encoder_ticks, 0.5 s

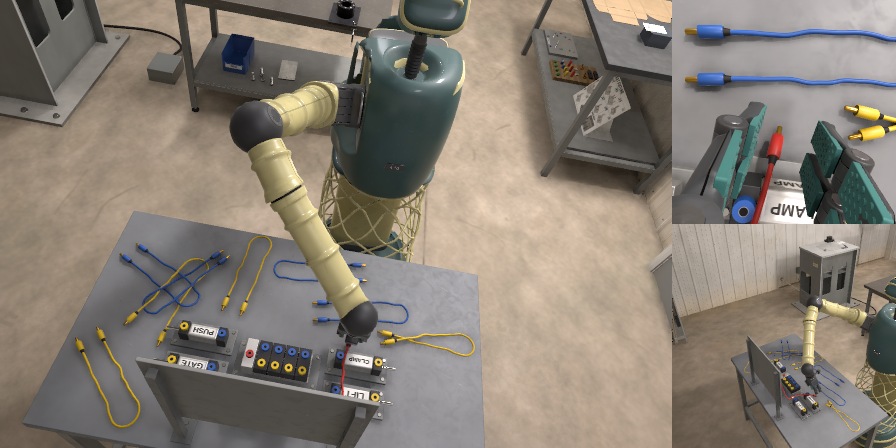R joints 123 21 38 95 -38 -65 49, 719 -94 90, -31 7 -95, 19 98 1, 42. Torso joints 640. Base. Camera 1301 -244 1299, -61 5 -79, -6 99 11
3449,2285,2477,3129,1621,1310,2610,42,640,0,0,2048

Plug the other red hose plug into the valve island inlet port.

3414,2280,2470,3110,1634,1313,2594,28,640,0,0,2048
